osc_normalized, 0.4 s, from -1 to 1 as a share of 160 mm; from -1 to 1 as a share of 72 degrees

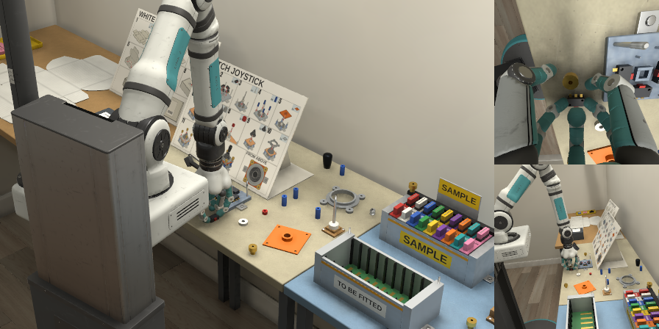R 385 66 816, 0 0 -100, 37 -93 0, 52, tips 0 -61 147, 33 -10 147, 12 16 147, 12 -17 93, -21 -7 147. Base. Camera -980 -1042 2034, 69 50 -52, 59 -81 0

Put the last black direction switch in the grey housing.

[0.017, 0.014, 0.302, 0.000, -0.001, 0.007, 0.53, 0.000, 0.000, 0.000, 0.000, 0.000, 0.000, 0.000, 0.000, 0.000, 0.000, 0.000, 0.000, 0.000, 0.000, 0.000, 0.000, 0.000, 0.000]
